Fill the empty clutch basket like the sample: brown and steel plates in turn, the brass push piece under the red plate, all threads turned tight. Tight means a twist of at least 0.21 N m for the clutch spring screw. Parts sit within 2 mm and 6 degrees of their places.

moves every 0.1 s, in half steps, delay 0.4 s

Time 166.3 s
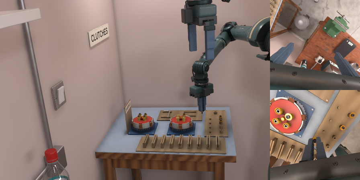C518 R562656623499600499571501570008e614573669 L541551465500600500519500402110e612516448

R453512502500418500500e465506486
R464510503500438503500
R480508502500460500500
R490502501500480500500
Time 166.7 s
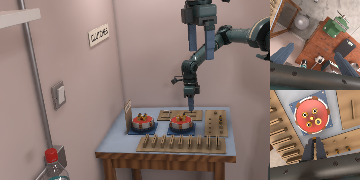C518 R551656624499600500515501599008e606576667 L541551465500600500519500402110e612516448

hold
hold
hold
R500502500
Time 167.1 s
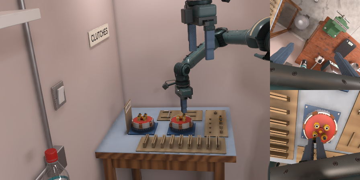C518 R544658624499600499474500596008e603577665 L541551465500600500519500402110e612516448

R500508500
R500512500
R500512500
R500510500
R500510500
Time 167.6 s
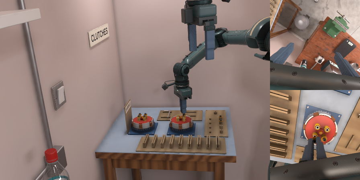C518 R544658624499600500473500596008e602577665 L541551465500600500519500402110e612516448

R500510500
R500512500
R500512500
R500508500
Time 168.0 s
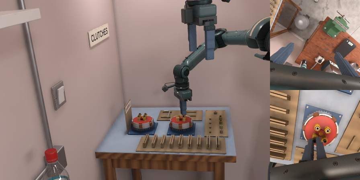C518 R544660624499600500474500596008e602578664 L541551465500600500519500402110e612516448

R500500500
hold
hold
hold
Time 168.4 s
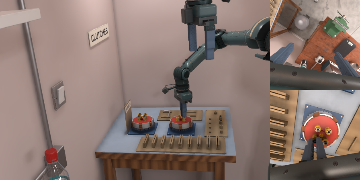C518 R544662624499600499474500596008e601579664 L541551465500600500519500402110e612516448

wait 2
R500500500500548500500
R500500500500598500500
R500500500500616500500
R500500500500618500500
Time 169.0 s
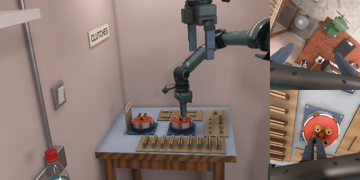C518 R544662624499600500478500598008e601579664 L541551465500600500519500402110e612516448

R500500500500616500500
R500500500500618500500
R500500500500618500500
R500500500501618499500e497496500
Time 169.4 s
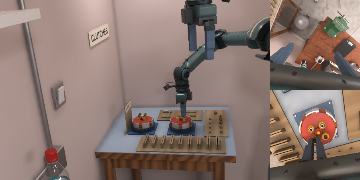C518 R544662624499600500551501586008e602579664 L541551465500600500519500402110e612516448

R500500500501618499500
R500500500500618500500
R500500500500618500500
R500500500500618500500
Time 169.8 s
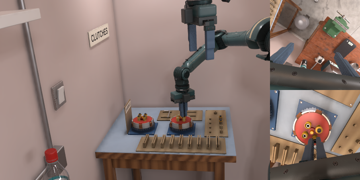C518 R544663624499600500600501504008e602580664 L541551465500600500519500402110e612516448

R500500500500618500500
R500500500500618500500
R500500500500620500500
R500500500500618500500e501496501
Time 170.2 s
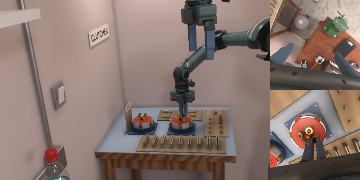C518 R544663624499600500566501425008e602580664 L541551465500600500519500402110e612516448

R500500500500618500500
R500500500500618500500
R500500500499618501500
R500500500499618501500
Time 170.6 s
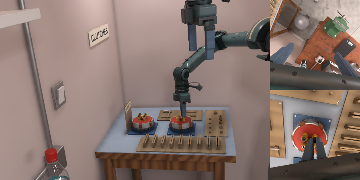C518 R544663624499600500494500400008e602580664 L541551465500600500518499402110e612516448

R500500500500618500500
R500500500500618500500e496496498
R500500500500618500500
R500500500500604500510
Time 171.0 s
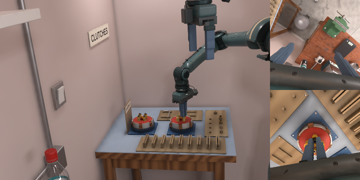C518 R544663624498600499419498442008e602581664 L541551465500600500519500402110e612516448

R500498500500520500508
R500498500500430500500
R500496500500390500500
R500496500500382500500
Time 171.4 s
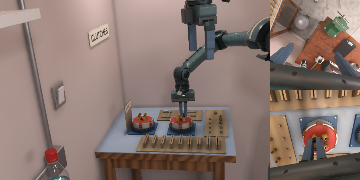C518 R544663624498600500403498523008e602580664 L541551465500600500519500402110e612516448

R501498499500382500500
R501502499500382500500
R500500500500382500500
R500500500500382500500e496496498
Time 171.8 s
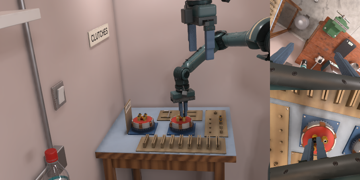C518 R544662624498600499410498457016e603580664 L541551465500600500519500402110e612516448

R500500500500384500500
R500500500500382500500
R500500500500382500500
R500500500500382500500
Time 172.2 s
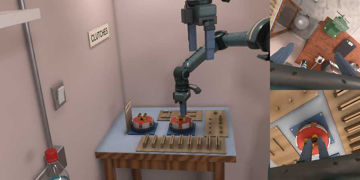C518 R544662624499600499477499403016e602580664 L541551465500600500518500402110e612516448

R500500500501380501500
R500500500501382501500e496496498
R500500500500382500500
R499500501500382500500
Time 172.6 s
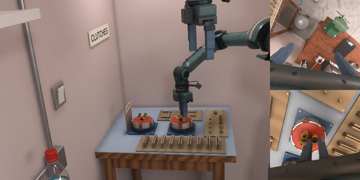C518 R544662624499600499569500428016e602580664 L541551465500600500519500402110e612516448

R500500500500382500500
R500500500500384500500
R500500500500382500500
R500500500500382500500e497494500
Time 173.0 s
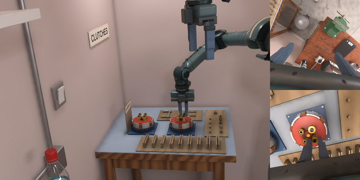C518 R544662624499600500600501498016e602580664 L541551465500600500519500402110e612516448

R500500500500382500500
R500500500501382501500
R501502501501382501500
R500502500500398500484
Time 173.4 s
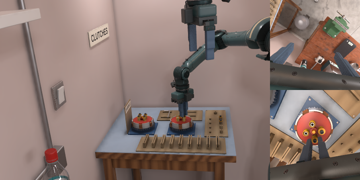C518 R544662624499600500556501583016e602579664 L541551465500600500519500402110e612516448

R500502500499480499500
R500500500500568500500
R500500500500610500500
R500500500500618500500e496496498
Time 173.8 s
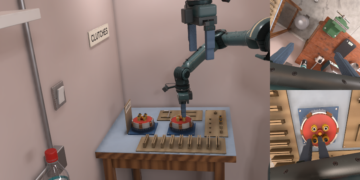C518 R544663624498600500485500599009e602579664 L541551465500600500519500402110e612516448

R500500500500618500500
R500500500500618500500
R500500500500618500500
R500500500500618500500
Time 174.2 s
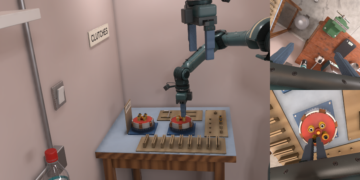C518 R544663624498600500551501586008e602579664 L541551465500600500518500402110e612516448

R500500500500620500500
R500500500500618500500
R500500500500618500500
R500500500500618500500
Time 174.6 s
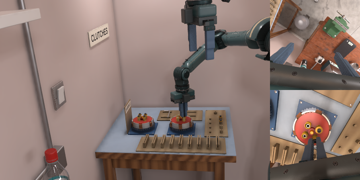C518 R544663624499600500600501503008e602580664 L541551465500600500519500402110e612516448

R500500500500620500500e501496501
R500502500500618500500
R500502500500618500500
R500502500500618500500
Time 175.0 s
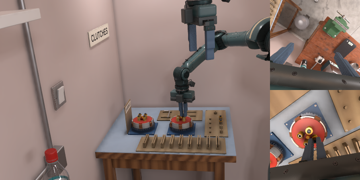C518 R544663624499600500573501432008e602581664 L541551465500600500519500402110e612516448

R500502500500618500500
R500502500500620500500
R500502500500620500500e501496501
R500502500500618500500
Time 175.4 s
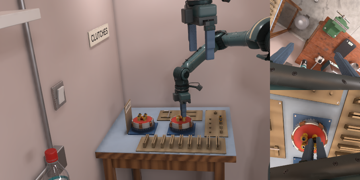C518 R544663624499600500494499400008e602580664 L541551465500600500519500402110e612516448

R500502500500618500500
R500502500500618500500
R500502500500618500500
R500502500500610500500
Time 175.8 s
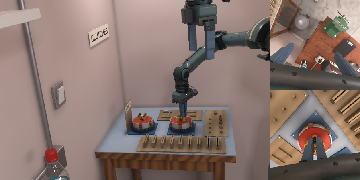C518 R544663624499600499418499443008e602580664 L541551465500600500518500402110e612516448

R500502500500570500500
hold
hold
hold
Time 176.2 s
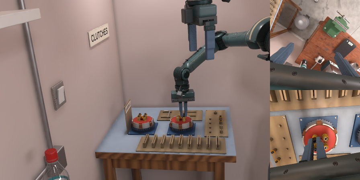C518 R544663624498600499403499525008e603581664 L541551465500600500519500402110e612516448

R500500500500450500510
R500498500500400500507e497494500
R500498500500382500500
R500498500500382500500
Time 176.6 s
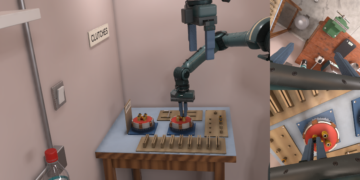C518 R544663624498600500405499531008e603581664 L541551465500600500519500402110e612516448

R501500499500382500500
R500500500500382500500
R500500500500384500500
R500500500500382500500e496496498
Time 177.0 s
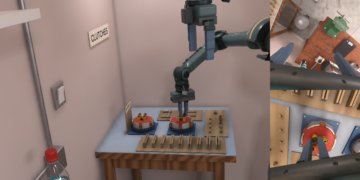C518 R544662624499600499415499447015e602581664 L541551465500600500519500402110e612516448

R500500500500382500500
R499500499500382500500
R500502500500382500500
R500500500500382500500
